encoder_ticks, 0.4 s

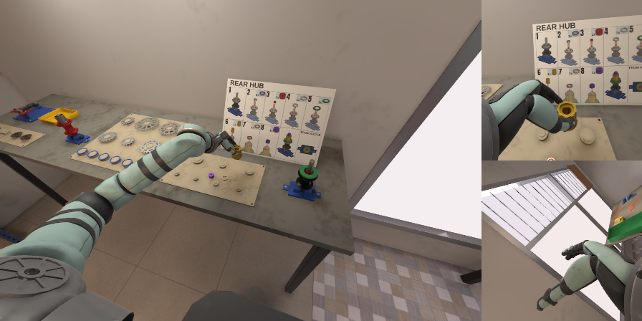R joints 48 138 11 141 -136 86 -18, 346 -274 588, 96 27 9, 28 -96 -4, 81, tips 13 -10 103, 18 89 104, 3 90 105. L joints 34 49 -24 108 57 -72 102, 562 204 123, 26 -59 -76, -91 -41 0, 16, tips 13 -19 105, 12 -59 105, 5 -38 53. Torso joints 296. Base. Head 18 41. Camera 110 27 547, 67 24 -70, 31 -95 -2
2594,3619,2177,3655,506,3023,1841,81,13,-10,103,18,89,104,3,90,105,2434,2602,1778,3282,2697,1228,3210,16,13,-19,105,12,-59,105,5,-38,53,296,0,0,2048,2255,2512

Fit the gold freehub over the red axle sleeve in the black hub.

2596,3619,2176,3655,506,3023,1840,81,13,-10,103,18,89,104,3,90,105,2555,2525,1719,3303,2740,1110,3273,1,14,-36,100,15,-42,101,5,-38,53,296,0,0,2048,2255,2512
